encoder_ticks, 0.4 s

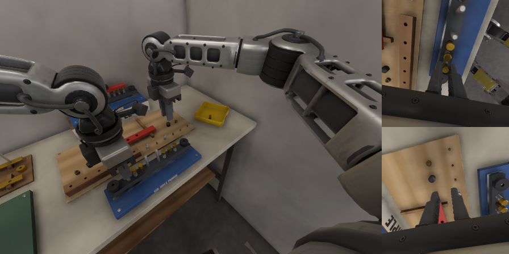R joints 96 22 -94 73 -84 90 -58, 528 -103 78, 0 0 -100, -94 -33 0, 22. L joints 117 21 -114 113 -71 68 13, 358 46 71, 0 0 -100, -94 -33 0, 11. Torso joints 313. Base. Camera 118 -31 386, 70 -27 -67, -36 -93 0
3138,2297,977,2881,1089,3071,1387,22,3377,2286,747,3337,1237,2825,2191,11,313,0,0,2048

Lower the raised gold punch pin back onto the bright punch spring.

3138,2297,977,2882,1089,3071,1387,22,3372,2285,743,3338,1230,2821,2195,0,313,0,0,2048
